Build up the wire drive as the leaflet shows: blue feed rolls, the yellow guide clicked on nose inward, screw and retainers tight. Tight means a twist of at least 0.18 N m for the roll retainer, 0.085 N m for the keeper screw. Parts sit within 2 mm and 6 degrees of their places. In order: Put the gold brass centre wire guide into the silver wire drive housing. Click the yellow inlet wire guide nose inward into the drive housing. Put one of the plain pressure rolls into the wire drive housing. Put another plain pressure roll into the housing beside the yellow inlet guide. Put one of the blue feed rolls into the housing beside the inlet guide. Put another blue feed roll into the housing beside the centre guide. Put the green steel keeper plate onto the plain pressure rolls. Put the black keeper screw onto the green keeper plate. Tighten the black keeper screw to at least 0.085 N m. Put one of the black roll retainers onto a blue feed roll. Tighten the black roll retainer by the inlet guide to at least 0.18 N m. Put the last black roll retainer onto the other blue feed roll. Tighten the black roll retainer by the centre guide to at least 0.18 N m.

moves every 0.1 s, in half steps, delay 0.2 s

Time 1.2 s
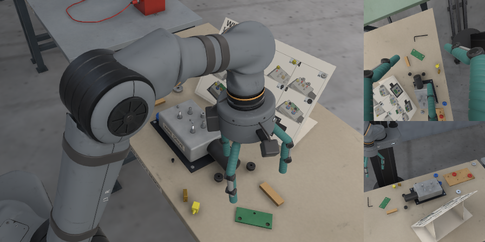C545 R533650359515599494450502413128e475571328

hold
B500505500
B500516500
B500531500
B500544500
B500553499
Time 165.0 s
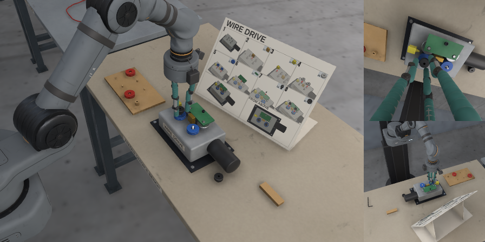C545 R499693458500600500599500516033e463590422

R502500500502392502500
R500500498500392502500
R500500500500392500500
R500500502502392500500
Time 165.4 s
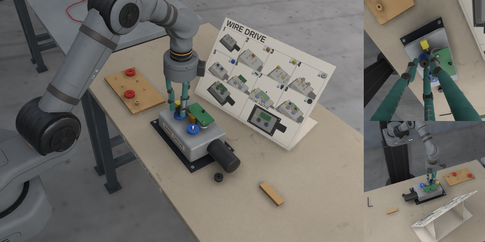C545 R499693458500600500547500588033e464590420

R500500500502392500500
R502500498500392500500
R500500500500392502500
R500500502500394502500
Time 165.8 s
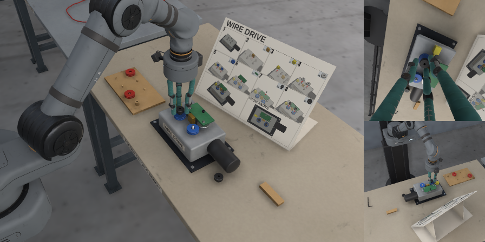C545 R499693458500600500477500597033e465591419

R500500500500392500500
R500500500500392500500
R500500500500392500500
R500500500500392502500
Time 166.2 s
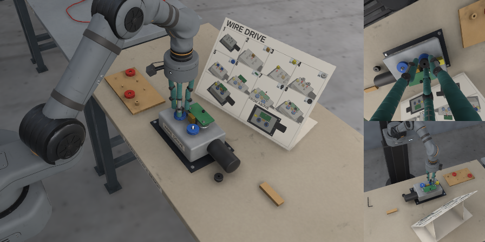C545 R499693458500600500413500550033e466591418

R500500498500392502500
R500500500502392500500
R500500500502392500500
R500500500500392500500
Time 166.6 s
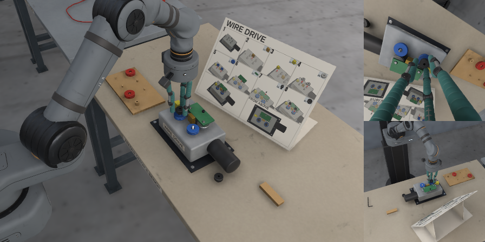C545 R499693458500600500408500461033e466592417

R502500500500392500500
R500500500500392500500
R500500500500392500500
R500500500500400500500
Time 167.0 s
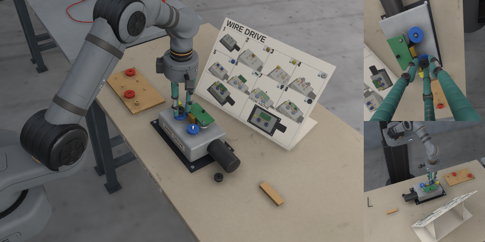C545 R499693458500600500456500410033e467593416

R500500500500438500500
R500500500500478500500
hold
R500500500500500500485
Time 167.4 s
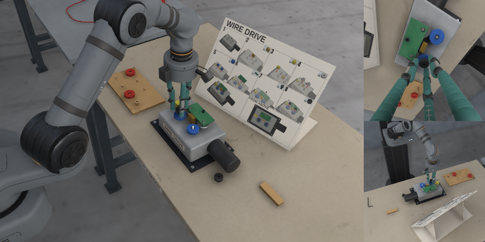C545 R499693458500600500523500403033e467593415

hold
hold
hold
hold
